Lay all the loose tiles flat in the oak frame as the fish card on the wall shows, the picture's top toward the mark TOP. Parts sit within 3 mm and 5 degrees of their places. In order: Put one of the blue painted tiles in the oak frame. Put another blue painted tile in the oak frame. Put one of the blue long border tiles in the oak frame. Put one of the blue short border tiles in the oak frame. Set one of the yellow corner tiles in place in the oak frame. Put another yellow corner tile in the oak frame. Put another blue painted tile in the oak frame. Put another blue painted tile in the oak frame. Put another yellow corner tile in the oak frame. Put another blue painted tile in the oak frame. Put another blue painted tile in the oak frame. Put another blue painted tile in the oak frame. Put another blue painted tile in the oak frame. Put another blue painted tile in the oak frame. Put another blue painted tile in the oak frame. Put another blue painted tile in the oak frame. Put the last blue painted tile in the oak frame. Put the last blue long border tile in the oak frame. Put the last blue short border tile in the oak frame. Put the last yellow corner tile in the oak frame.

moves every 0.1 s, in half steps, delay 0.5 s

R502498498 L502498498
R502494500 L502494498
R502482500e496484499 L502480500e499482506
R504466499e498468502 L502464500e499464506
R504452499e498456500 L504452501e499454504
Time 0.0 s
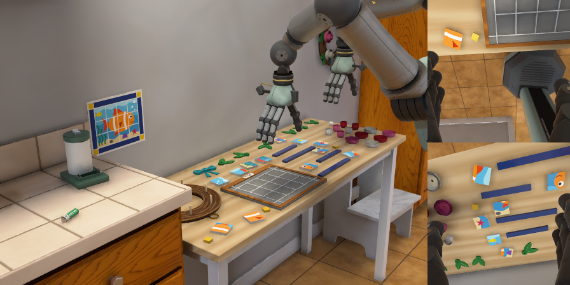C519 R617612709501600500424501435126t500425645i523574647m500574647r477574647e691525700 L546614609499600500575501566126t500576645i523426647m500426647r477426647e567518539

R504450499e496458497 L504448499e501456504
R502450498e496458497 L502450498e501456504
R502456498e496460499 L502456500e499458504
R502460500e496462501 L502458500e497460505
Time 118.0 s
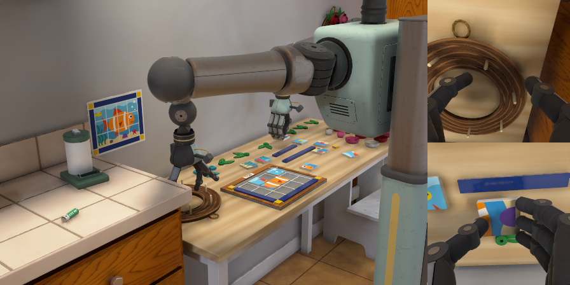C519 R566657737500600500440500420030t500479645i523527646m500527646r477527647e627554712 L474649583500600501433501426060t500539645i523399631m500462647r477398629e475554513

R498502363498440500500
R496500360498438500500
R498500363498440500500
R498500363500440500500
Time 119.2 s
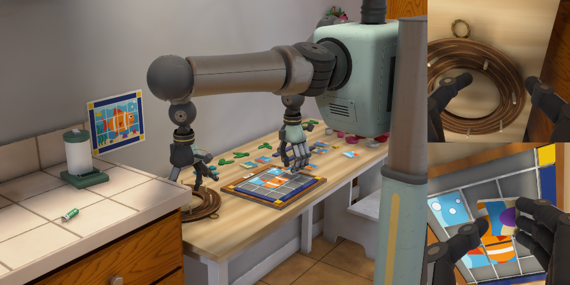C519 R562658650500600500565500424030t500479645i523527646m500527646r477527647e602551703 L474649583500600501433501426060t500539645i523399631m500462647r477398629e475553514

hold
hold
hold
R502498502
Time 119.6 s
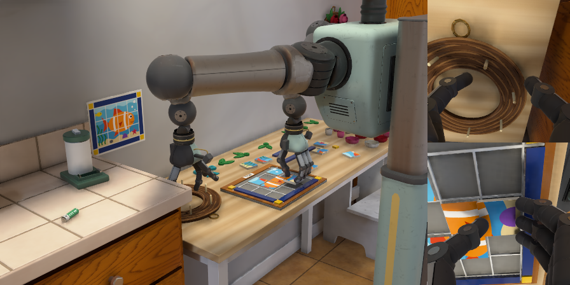C519 R562662641501600500575499434030t500479645i523527646m500527646r477527647e592554697 L474649583500600501433501426060t500539645i523399631m500462647r477398629e475552514

R501498504
hold
hold
hold
R503500496
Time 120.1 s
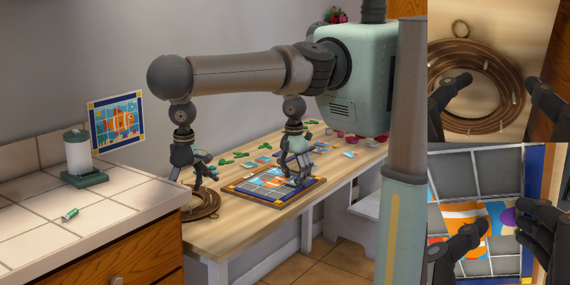C519 R562663641501600499575499434030t500479645i523527646m500527646r477527647e592555697 L474649583500600501433501426060t500539645i523399631m500462647r477398629e475552514

R504500493
R504500493
R504500493
R503508495
R502514498
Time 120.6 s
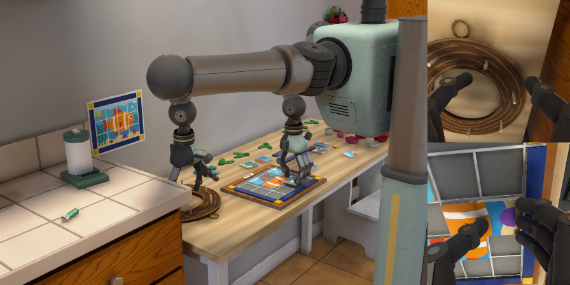C519 R562663641501600499575499434030t500479645i523527646m500527646r477527647e593555697 L474649583500600501433501426060t500539645i523399631m500462647r477398629e475552514

R502514500
R504512499
hold
hold
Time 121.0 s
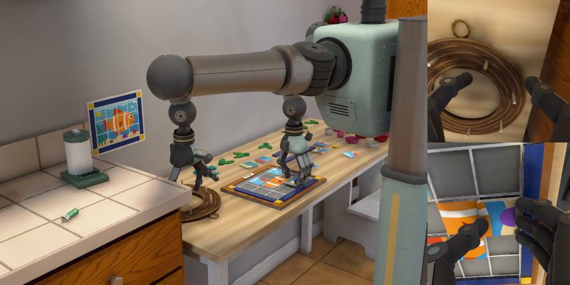C519 R562663640501600499575499434030t500479645i523527646m500527646r477527647e592555697 L474649583500600501433501426060t500539645i523399631m500462647r477398629e475552514

R502502500502500500500
R502500500t500508497i500495499m500496499r500495499
Rt500499500i500498500m500499500r500498500
R502498500t500493500i500500501m500500501r500501500
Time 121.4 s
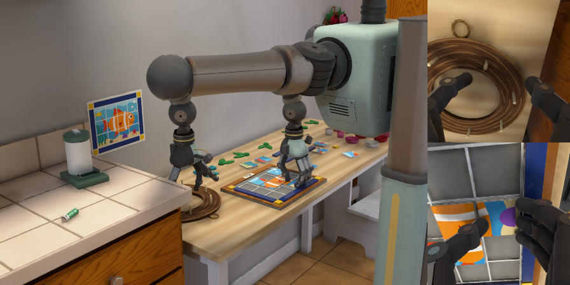C519 R562666640501600499575499434030t500479645i523527646m500527646r477527647e591558696 L474649583500600501433501426060t500539645i523399631m500462647r477398629e475552514

R504488501t500491500i500501500
R504474501i500501500m500501500r500501500
R505458505t500496500
R509450514
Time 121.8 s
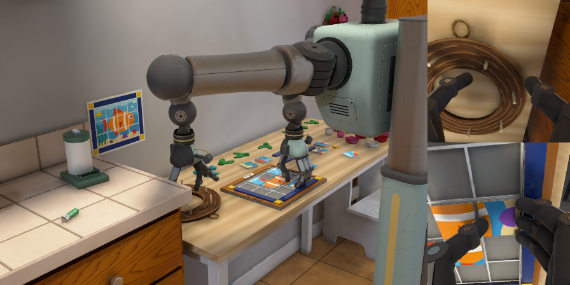C519 R562666640501600500575499434030t500479645i523527646m500527646r477527647e591558696 L474649583500600501433501426060t500539645i523399631m500462647r477398629e475552514

R521448537500502500500
R532452560500504500500
R542468582500504502500e593466546
R549484600500504502500e611474548
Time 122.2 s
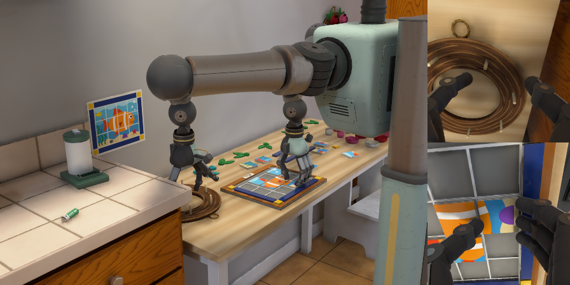C519 R562664640501600500575499434036t500473645i523527647m500527647r477527647e591556696 L474649583500600501433501426060t500539645i523399631m500462647r477398629e475552514

R553494607500504500500
R554498605500504500500
R549498596502504500500
R542498582502504500500
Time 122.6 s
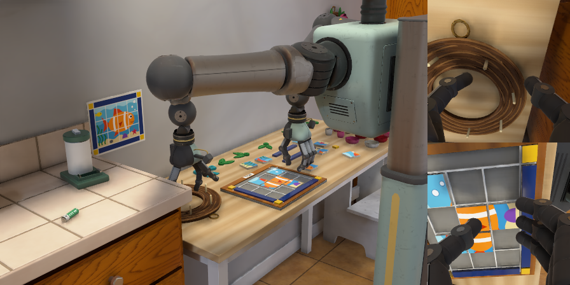C519 R566653647501600500574500433039t500471645i523528647m500528646r477528647e601548702 L474649583500600501433501426060t500539645i523399631m500462647r477398629e475552514

R531500558502504500500
R517500534
R507498516
R503498505
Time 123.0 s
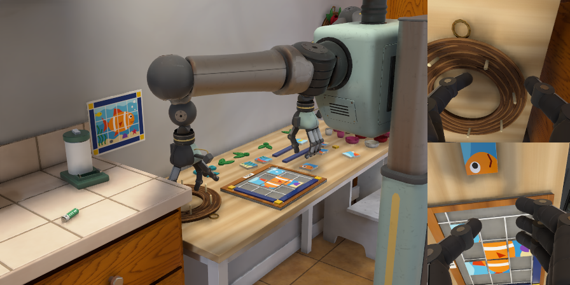C519 R576651669500600500572500431039t500471645i523528647m500528646r477528647e626544711 L474649583500600501433501426060t500539645i523399631m500462647r477398629e475552514

hold
hold
hold
R502514498
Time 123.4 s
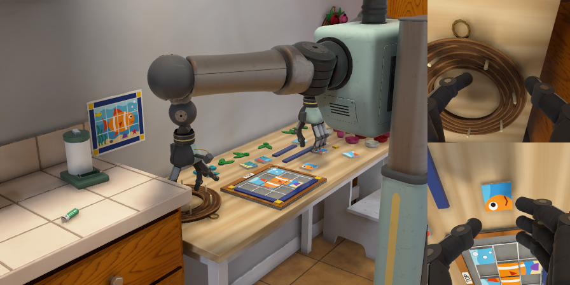C519 R583651683499600500571501429039t500471645i523528647m500528646r477528647e640544713 L474649583500600501433501426060t500539645i523399631m500462647r477398629e475552514

R502532498500498500500e487514501
R503548496498496500500
R501554496498496500500
R503554496
R502548498500498500500
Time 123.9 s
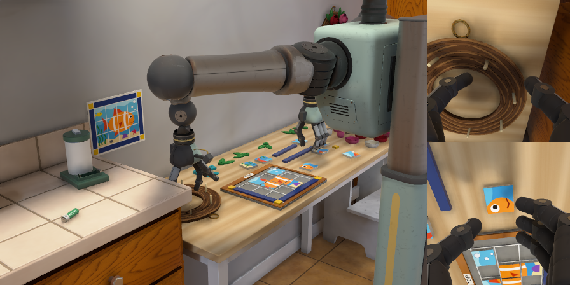C519 R583651683500600501571501429039t500471645i523528647m500528646r477528647e641544713 L474649583500600501433501426060t500539645i523399631m500462647r477398629e475552514

R502534498
R502524498
hold
R502502500
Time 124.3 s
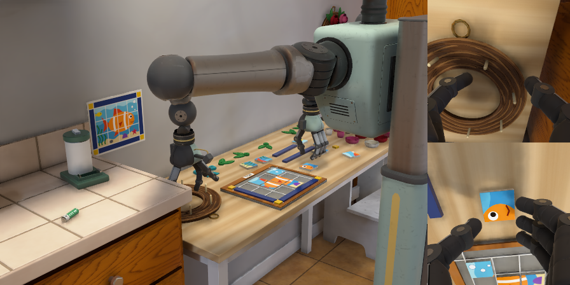C519 R583660683500600500572500431039t500471645i523528647m500528646r477528647e638549713 L474649583500600501433501426060t500539645i523399631m500462647r477398629e475552514

hold
hold
Rt500501500
Rt500504500
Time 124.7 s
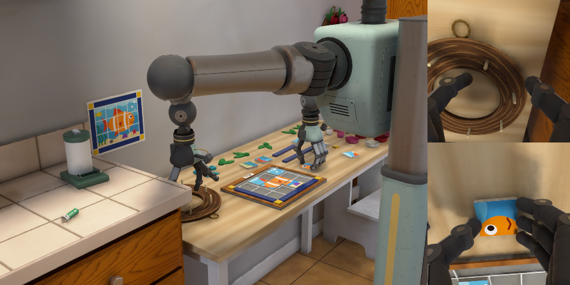C519 R583668682501600500573499431039t500471645i523528647m500528646r477528647e636555713 L474649583500600501433501426060t500539645i523399631m500462647r477398629e475552514

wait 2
Rt500504500
R504502499t500504500
Rt500505500
R504502499500500500500
Rt500505500
Rt500505500
Rt500505500
Rt500505500
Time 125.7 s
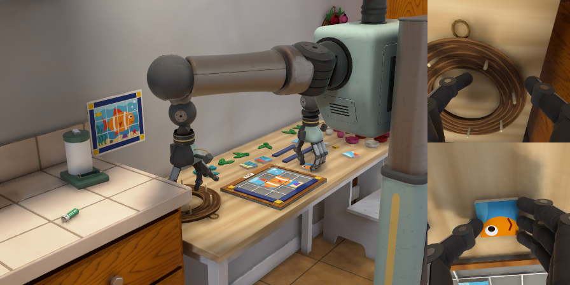C519 R583668683500600500573500431038t500473645i523528647m500528646r477528647e636555713 L474649583500600501433501426060t500539645i523399631m500462647r477398629e475552514

Rt500506500
hold
Rt500506500
Rt500503499i500498500m500499500r500498500
Rt500507497i500496499m500497499r500496499
Rt500508497m500496499
Rt500509497i500496499r500496499
Rt500510497m500496500
Rt500511497i500496500r500496500
Rt500512496i500496500
hold
Rt500513495i500495499m500496499r500495499
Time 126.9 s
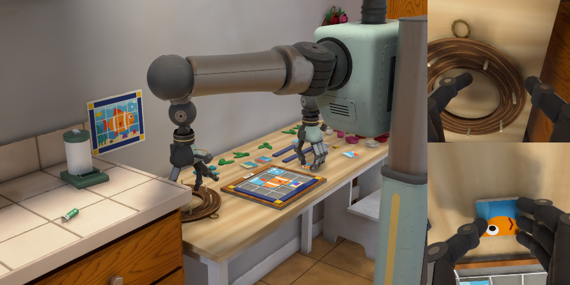C519 R583668683500600500573501431032t500478645i523528646m500528646r477528646e636555713 L474649583500600501433501426060t500539645i523399631m500462647r477398629e475552514

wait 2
R505494497
R505482497
R497464493
R489454485e488468498
R470456465500498500500e457468493
R450464445
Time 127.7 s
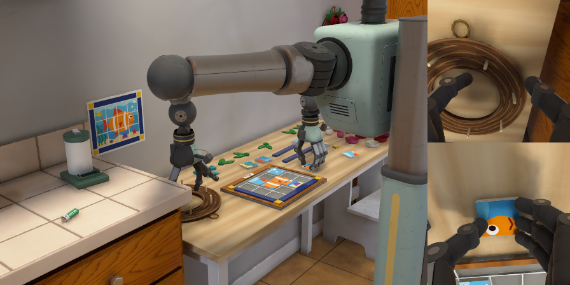C519 R583668683500600500573500431030t500478645i523526646m500526646r477526646e636555713 L474649583500600501433501426060t500539645i523399631m500462647r477398629e475552514

R434482425500498500500
R426498415500498500500
R434510425500498500500
R451518443
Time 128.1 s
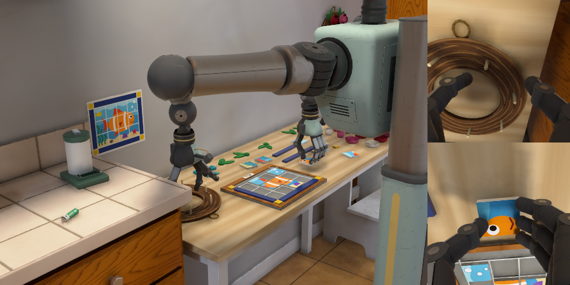C519 R581661680500600500573500431030t500479645i523527646m500527646r477527646e636551713 L474649583500600501433501426060t500539645i523399631m500462647r477398629e475553514

R474522468
R490518488
R498510498
hold
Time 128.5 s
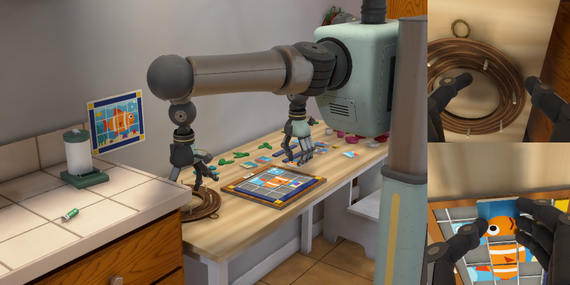C519 R568658666500600500574500433030t500479645i523527646m500527646r477527646e616549709 L474649583500600501433501426060t500539645i523399631m500462647r477398629e475552514

hold
hold
R502504498
R502508498e495500497
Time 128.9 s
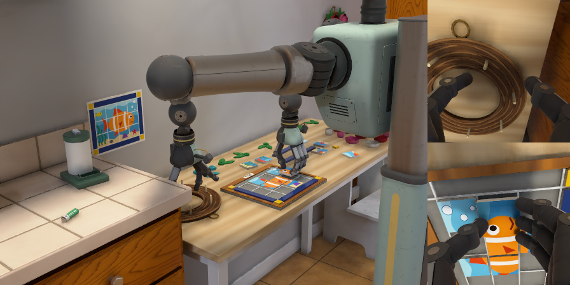C519 R561662658500600500574500433030t500479645i523527646m500527646r477527646e605554705 L474649583500600501433501426060t500539645i523399631m500462647r477398629e475552514

R504512499
R504512501
R502512500
R502510500
R502506498
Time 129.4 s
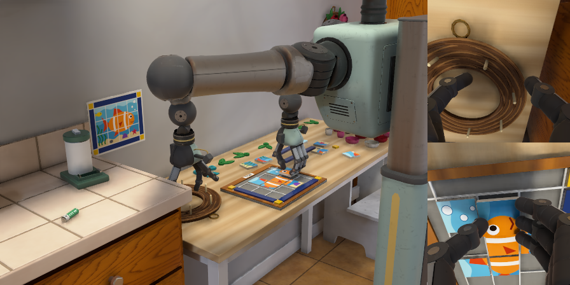C519 R561663658500600500574500433030t500479645i523527646m500527646r477527646e605554704 L474649583500600501433501426060t500539645i523399631m500462647r477398629e475552514

hold
hold
hold
Rt500511496i500495499r500495499
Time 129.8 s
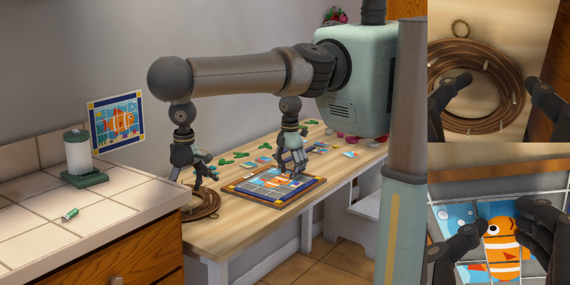C519 R561665658500600500574500433030t500479645i523527646m500527646r477527646e604555704 L474649583500600501433501426060t500539645i523399631m500462647r477398629e475553514

R502500498t500504499i500497500m500497500r500497500
Rt500495500i500499500m500499500r500499500
R502498498t500492500i500501500m500501500r500501500
R504488499t500491500r500501500
R504474501t500494500
R507458508
R511448517
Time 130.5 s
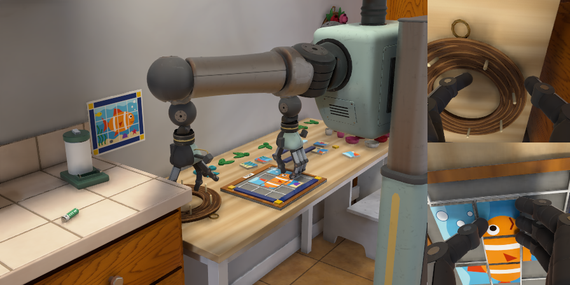C519 R561666658500600500574500433031t500479645i523527646m500527646r477527646e604556704 L474649583500600501433501426060t500539645i523399631m500462647r477398629e475553514

R524446540500498500500
R537450567
R552466593500498500500t500501500e598466529
R563482611500496500500
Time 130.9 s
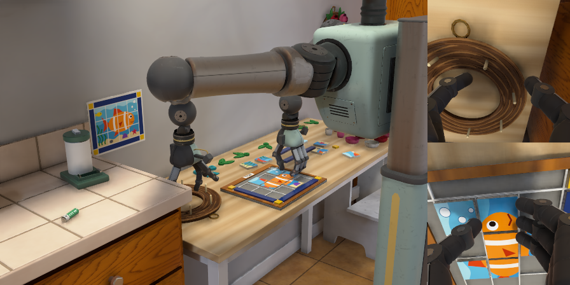C519 R561662658500600500574500433039t500471645i523528646m500528646r477527646e604554704 L474649583500600501433501426060t500539645i523399631m500462647r477398629e475553514

R565494618
R565498620500498500500
R566498622500496500500e600496502
R565498618
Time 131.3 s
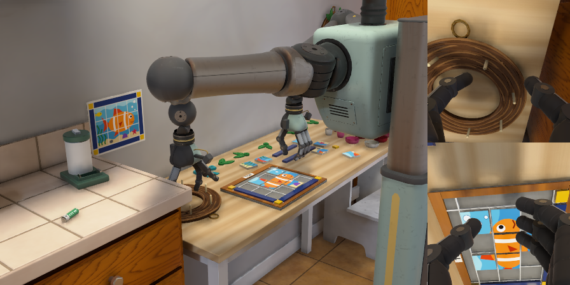C519 R565652667500600500575500433040t500470645i523528646m500528646r477527646e615546708 L474649583500600501433501426060t500539645i523399631m500462647r477398629e475553514

R565498618502498500500
R565498618502496500500
R566498622
R565498620
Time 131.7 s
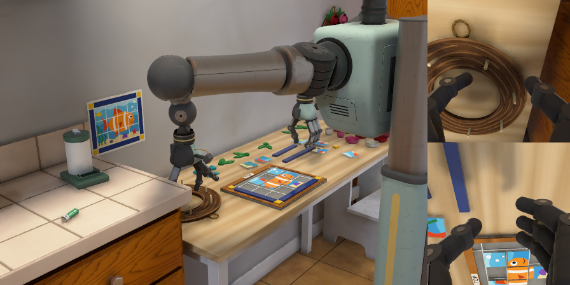C519 R581650695500600499576500435039t500471645i523528646m500528646r477527646e641544713 L474649583500600501433501426060t500539645i523399631m500462647r477398629e475553514

R560500606502496500500
R549500588
R534498564
R521498537
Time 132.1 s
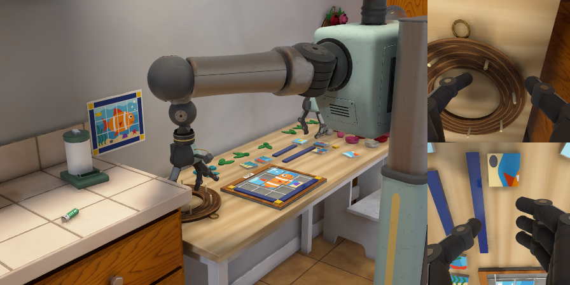C519 R595650721500600499578500437039t500471645i523528646m500528646r477527646e658544711 L474649583500600501433501426060t500539645i523399631m500462647r477398629e475553514

R509498514
R504498503
hold
hold
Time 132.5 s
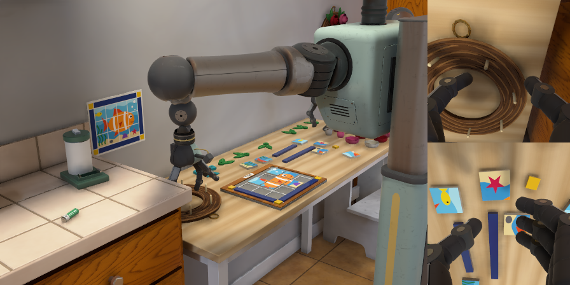C519 R607650743499600499579500439039t500471645i523528646m500528646r477527646e665546710 L474649583500600501433501426060t500539645i523399631m500462647r477398629e475553514

hold
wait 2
R500498498
hold
hold
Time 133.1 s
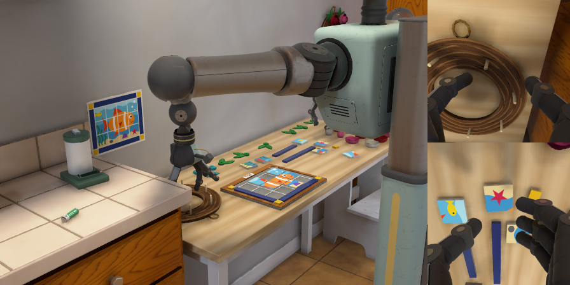C519 R609650746499600500579500439039t500471645i523528646m500528646r477527646e665546710 L474649583500600501433501426060t500539645i523399631m500462647r477398629e475553514

R501514496
R501532496
R503548496500502498500e491534506
R502556498500504498500e486542507
R502554498
R502550498
R503536496
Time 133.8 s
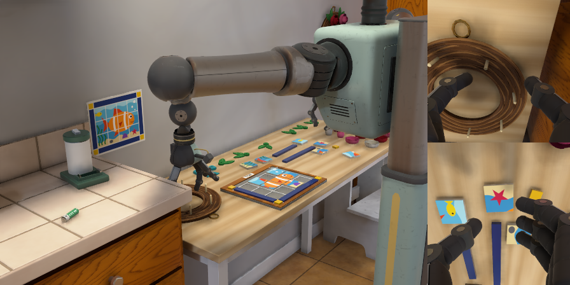C519 R608651746499600500579500439039t500471645i523528646m500528646r477527646e665547710 L474649583500600501433501426060t500539645i523399631m500462647r477398629e475553514

R500522498
R500510498
hold
Rt500499500
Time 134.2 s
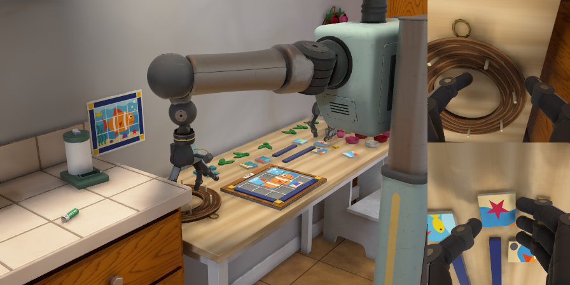C519 R609664746501600500578499437039t500471645i523528646m500528646r477527646e662554712 L474649583500600501433501426060t500539645i523399631m500462647r477398629e475552514

hold
Rt500501500i500499500m500499500
Rt500504500i500500501m500496500
hold
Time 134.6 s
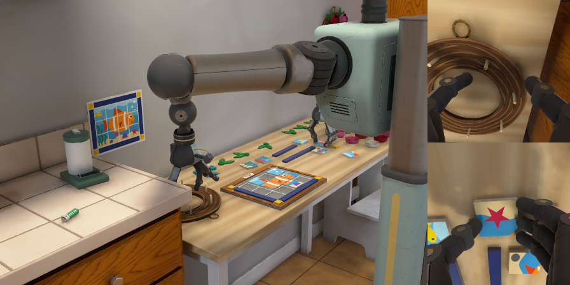C519 R609669746500600500578500437039t500471645i523528646m500528646r477528646e661556712 L474649583500600501433501426060t500539645i523399631m500462647r477398629e475552514

Rm500501500
Rt500504500i500500499
Rt500504500i500500499
Rt500504500
Rt500504500
Rt500504500
Rt500504500
Rt500504500
Rt500504499i500498500m500498500r500498500
Rt500506498i500497499m500497499r500496499
hold
Rt500507497i500496499m500497499r500496499
Rt500508497m500497500
Rt500509497i500497500m500497500r500496500
Rt500510497
Ri500496500m500496500
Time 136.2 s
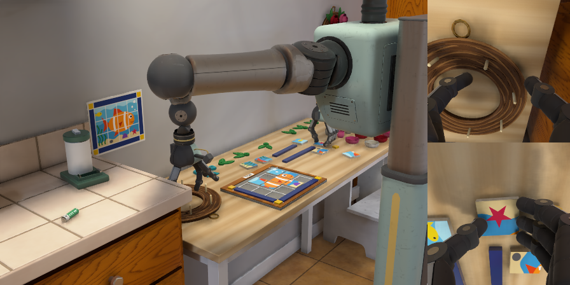C519 R608668746500600500578500437031t500478645i523527646m500527646r477527646e661556712 L474649583500600501433501426060t500539645i523399631m500462647r477398629e475552514

R505502497t500511496r500495499
R505492497
R505480497500502500500
R500462492500504500500
R494452480500508500500
R485454456500520500500
R475464432500532500500
R465480403498544500500
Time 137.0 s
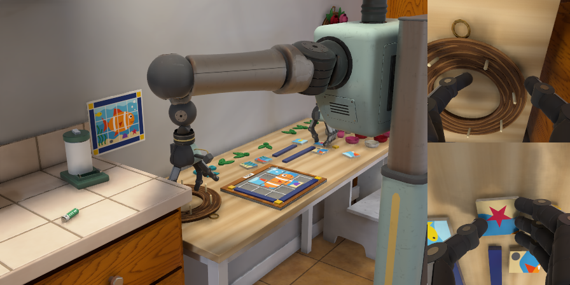C519 R609668746501600500578499437031t500478644i523527646m500526646r477526646e661556712 L474649583500600501433501426060t500539645i523399631m500462647r477398629e475552514

R458492387498554500500e487498503
R454498380500558500500
R454500378500558500500
R453500374498560502500
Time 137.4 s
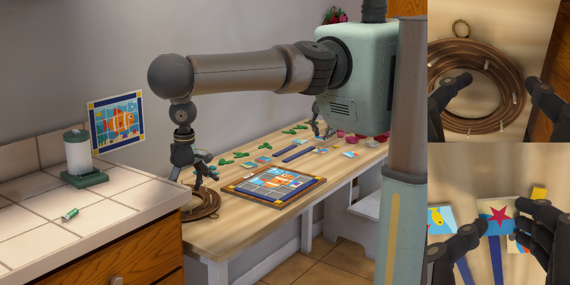C519 R607659741500600500573500431030t500478644i523527646m500527646r477527646e665553711 L474649583500600501433501426060t500539645i523399631m500462647r477398629e475552514

R452500376498560502500e437508509
R453500374498560500500
R454498376498560500500
R456498378498558500500e398508501
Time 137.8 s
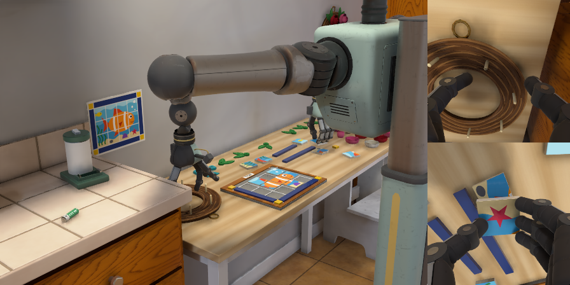C519 R598657718501600500543500410030t500478644i523527646m500527646r477527646e663553711 L474649583500600501433501426060t500539645i523399631m500462647r477398629e475553514

R454500376498560500500e377494491 Le498494502
R455502380500558500500e373496480 Le499498506
R459504385500556502500e372490469 Le499502504
R467510405498546502500e393498465
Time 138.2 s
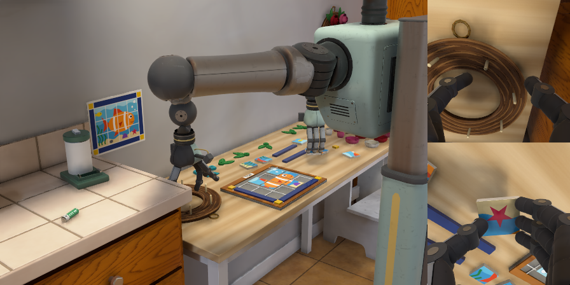C519 R589657695500600500505500400030t500478644i523527646m500527646r477527646e649555713 L474649583500600501433501426060t500539645i523399631m500462647r477398629e475553514

R475518432498536500500
R488522461498522500500
R497518485
R501508496500502502500
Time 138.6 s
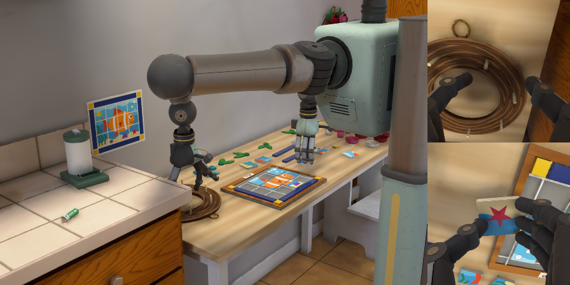C519 R577657665500600500458500409030t500478644i523527646m500527646r477527646e624556712 L474649583500600501433501426060t500539645i523399631m500462647r477398629e475552514

hold
hold
R502500500
hold
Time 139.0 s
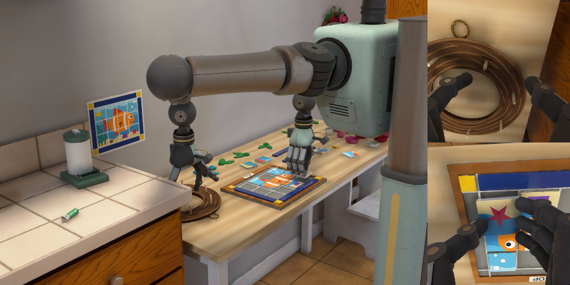C519 R571661650501600500436500423030t500478644i523527646m500527646r477527646e606558705 L474649583500600501433501426060t500539645i523399631m500462647r477398629e475552514

R504504503
R504510503500502500500
R504514503
R502514500
